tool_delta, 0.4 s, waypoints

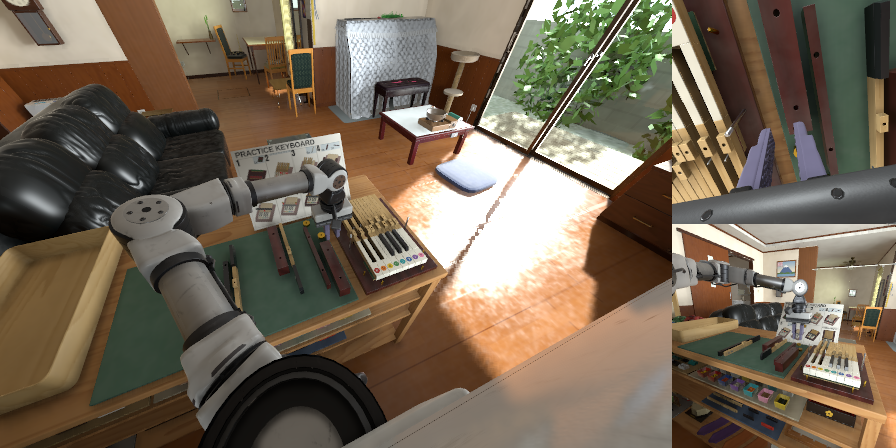R -12 540 475, 0 100 1, -93 0 -37, 22. Base. Camera 660, 0 72 69, 100 0 0

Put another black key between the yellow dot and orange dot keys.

R542639526500501500500 B500500500
